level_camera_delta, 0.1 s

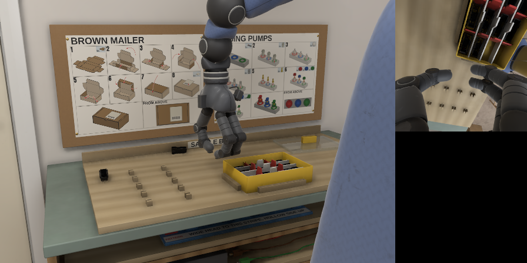R 43 279 868, 0 100 -1, 56 -1 -83, 35, tips 0 -30 159, 15 28 161, -15 27 160. Base. Camera 364, 0 25 97, 100 1 0

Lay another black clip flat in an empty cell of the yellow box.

R460500502501480501499t500501500i500500500m500500500 B500500500
